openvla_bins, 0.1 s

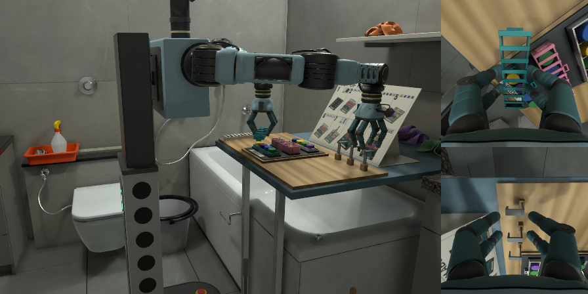R 476 -13 1141, 0 97 25, -94 9 -33, 44, tips 19 -30 131, 19 30 131, -19 30 131, -19 -30 131. L 162 -60 1365, 1 97 26, 96 7 -27, 32, tips 18 24 130, 19 -24 131, -19 -25 131, -19 24 131. Base. Camera 380, 0 -97 -26

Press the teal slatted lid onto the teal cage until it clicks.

128 128 128 128 128 128 100 128 128 128 128 128 128 128 128 128 128 128 128 129 129 116 126 104 121 39 128 128 128 128 128 128 128 128 128 128 128 128 128 128 128
